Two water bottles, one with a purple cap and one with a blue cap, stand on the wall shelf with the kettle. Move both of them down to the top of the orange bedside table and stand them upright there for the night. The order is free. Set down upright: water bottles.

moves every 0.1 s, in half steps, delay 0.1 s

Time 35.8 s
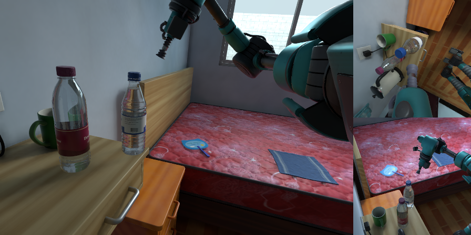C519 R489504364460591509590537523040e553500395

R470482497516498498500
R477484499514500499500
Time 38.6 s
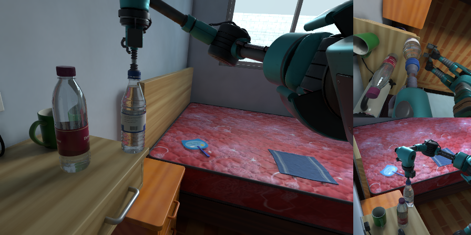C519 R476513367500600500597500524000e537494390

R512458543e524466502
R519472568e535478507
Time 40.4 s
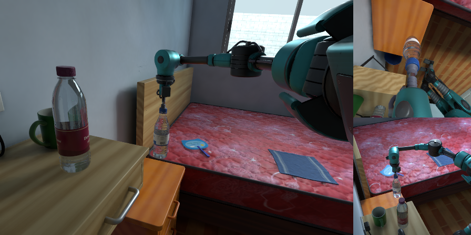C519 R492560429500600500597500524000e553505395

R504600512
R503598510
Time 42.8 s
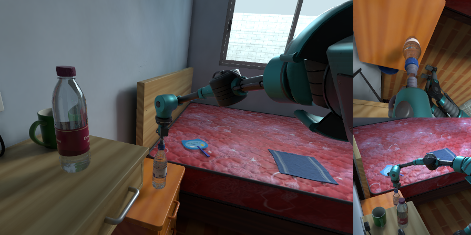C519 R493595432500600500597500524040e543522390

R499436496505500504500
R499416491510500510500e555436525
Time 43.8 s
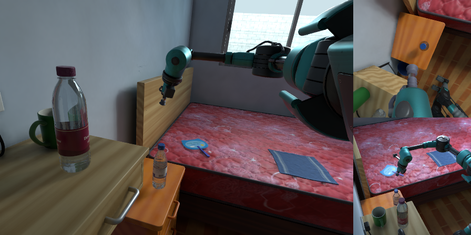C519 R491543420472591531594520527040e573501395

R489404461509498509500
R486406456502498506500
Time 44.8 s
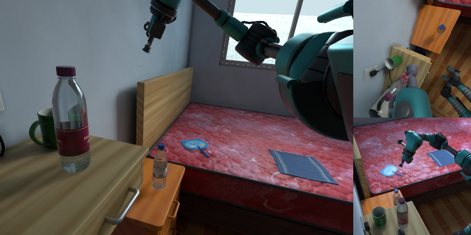C519 R478501388461589524591532528040e558491395

R448478412489496505500
R447488410490498507500
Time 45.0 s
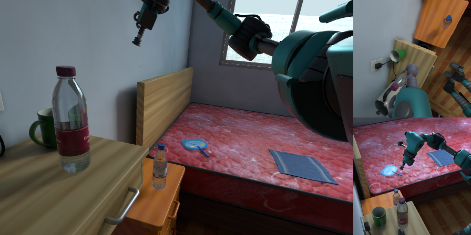C519 R471497376459589519589535528040e548487392

R447496410492498506500
R445502411491496504500
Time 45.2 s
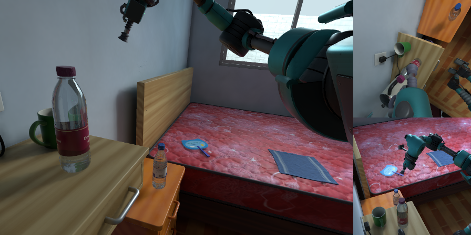C519 R465497366457589516588538527040e540485390

R445504411491496504500
R453504421494498505500
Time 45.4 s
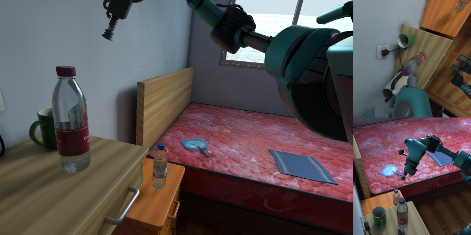C519 R461497358456589513588540527040e537485388

R460502435495500504500
R468500449495498504500e465486476
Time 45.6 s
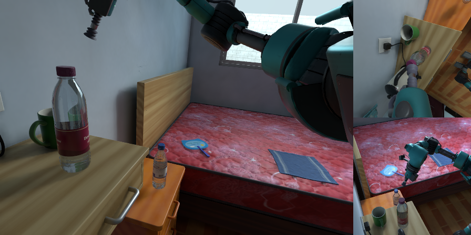C519 R455497348454588511587542526040e527483383

R475502459
R484500472498500501500
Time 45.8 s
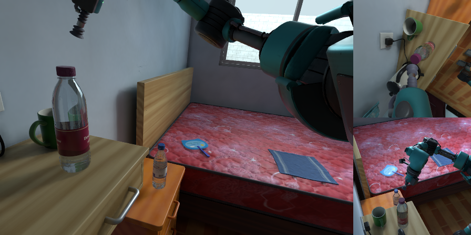C519 R452497345454588509586543526040e525482382

R490500483498500501500
R495500494
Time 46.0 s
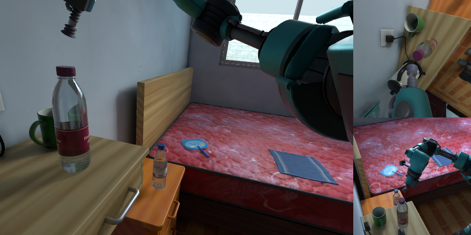C519 R451497342453588509586543526040e523481380

R499500498
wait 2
R498506501499500496460
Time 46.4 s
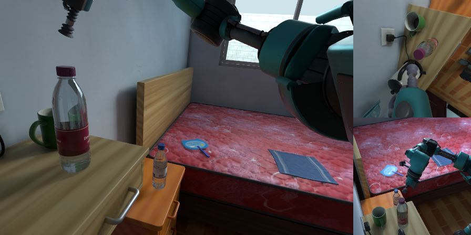C519 R450497341453588509586544526040e522481380

R497514502499500488500
R494518505496500481500
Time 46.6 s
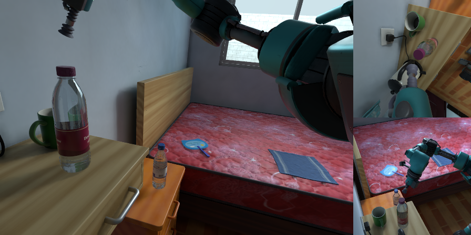C519 R450498341455589508587541526040e521482379

R494518505495500476500
R495518504496500474500
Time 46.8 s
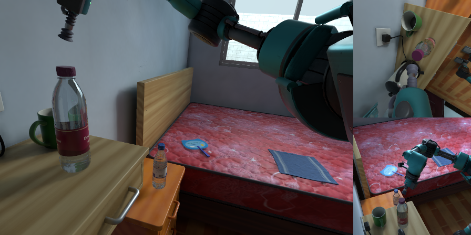C519 R450500342460592507590537525000e520482378

R495518504494500472500
R494520505494500472500
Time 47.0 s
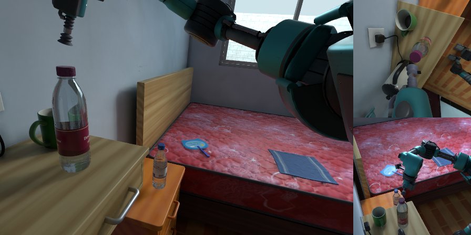C519 R449502342473596505594525525000e516482375

R495520504494500472500
R495522504494500472500
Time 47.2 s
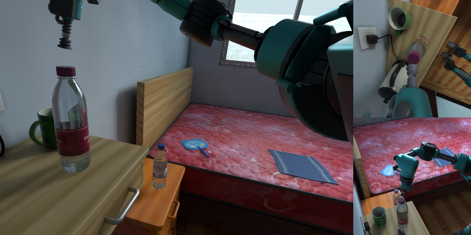C519 R448504343483599503596515524000e513483373

R495526504496500474500
R497528502497500482500
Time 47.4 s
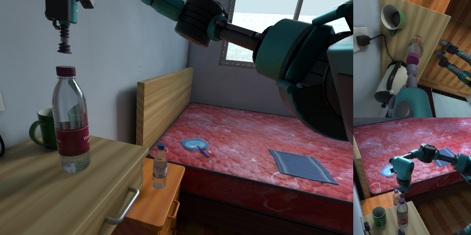C519 R448506343491600501597508524000e511483371

R498526501500500493500
R501520502
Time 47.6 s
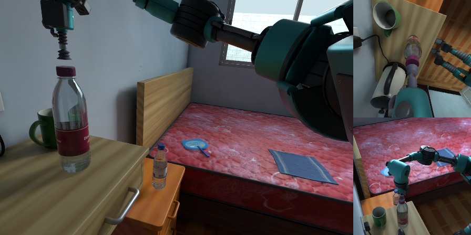C519 R447509343499600500597501524000e509485369

R500514500
R500506500500500500500
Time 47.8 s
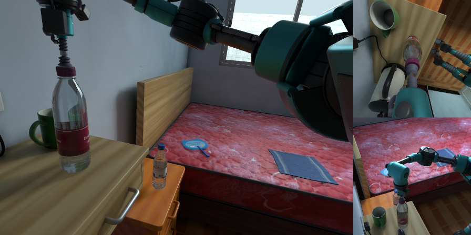C519 R447512343500600500597500524000e509486370

hold
hold
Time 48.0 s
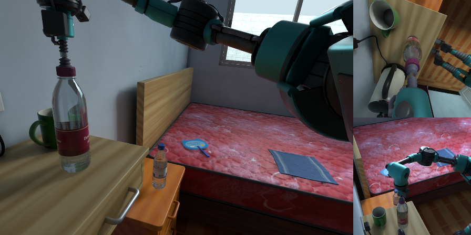C519 R447512343500600500597500524000e509486370

R500494500
R501482502
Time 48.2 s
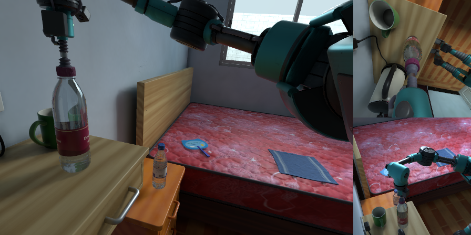C519 R447512343500600500597500524000e509486370

R505464506e505472496
R511454515e512460499
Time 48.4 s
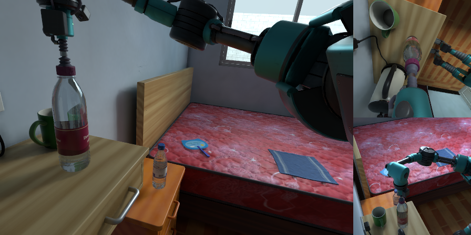C519 R448510344500600500597500524000e510484369

R522454534e527464513
R533466555e541478529
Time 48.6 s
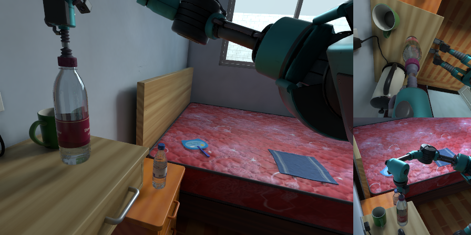C519 R449505346500600500597500524000e513480371

R544482572e549490541
R551492581
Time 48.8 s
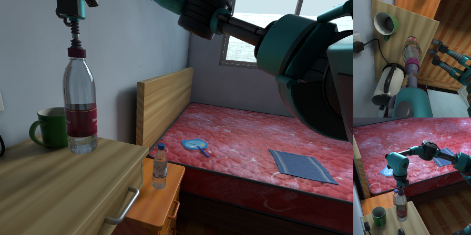C519 R453502353500600500597500524000e518479375

R554496585
R554496585
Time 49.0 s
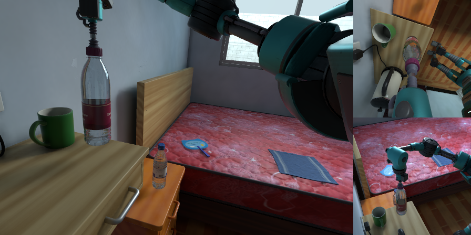C519 R459502363500600500597500524000e525480381

R552498586
R552500586
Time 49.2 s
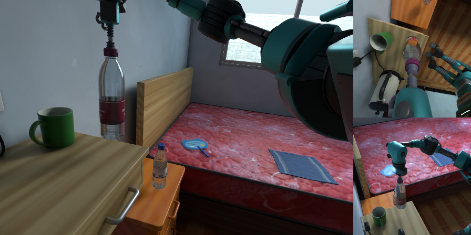C519 R463502370500600500597500524000e528480383

R553508583
R550520580
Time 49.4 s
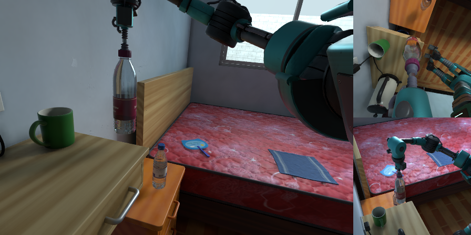C519 R471503382500600500597500524000e537483388

R547538575
R541554567
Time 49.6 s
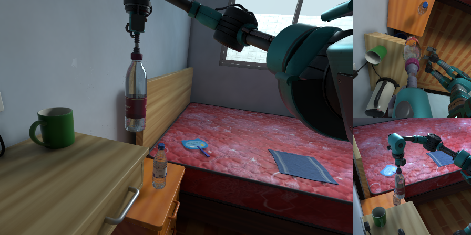C519 R476506390500600500597500524000e543486391

R534568554
R525580541
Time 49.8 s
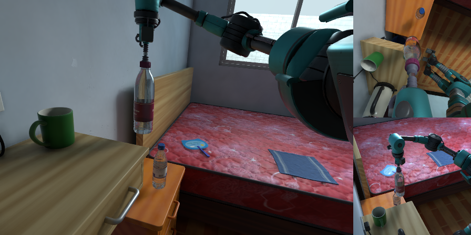C519 R479511396500600500597500524000e546488392

R518588532
R514592522e524526505
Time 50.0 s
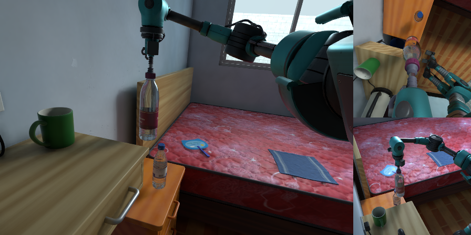C519 R482520401500600500597500524000e550492394

R509594513
R506596505
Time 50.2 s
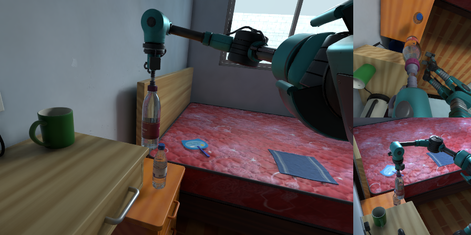C519 R484534404500600500597500524000e553497395

R501596502
R500596500
